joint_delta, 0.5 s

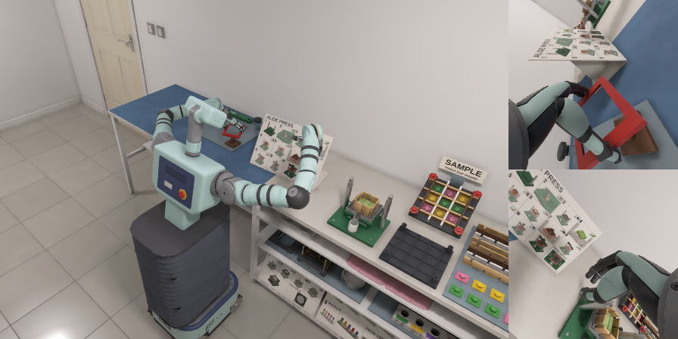R joints -7 107 52 105 130 -96 52, 459 -400 313, 0 0 -100, 100 8 -1, 17, tips 13 24 105, 20 54 105, 5 54 105. L joints 74 71 -49 89 122 -67 -26, 615 239 120, 23 1 -97, -33 94 -7, 81, tips 12 20 98, 18 -99 99, 3 -98 101. Torso joints 159. Base. Camera -749 -1005 1240, 62 49 -61, 64 -77 3

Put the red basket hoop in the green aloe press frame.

R499500498501499503499501t500500500 L673432456459544393638500t499495502i500506502m500506502 B500500500
